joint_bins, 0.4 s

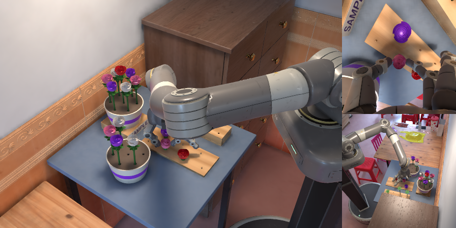R joints -17 88 -66 110 72 79 72, 445 -283 835, -4 1 -100, -99 12 4, 35, tips 0 -30 176, 30 110 168, 0 28 178, -30 110 169. Torso joints 891. Base. Camera 574 713 1827, -11 -75 -65, -99 15 0

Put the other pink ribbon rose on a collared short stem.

128 104 112 149 103 136 112 54 128 128 128 128 132 124 128 129 128 128 134 124 128 128 128 128
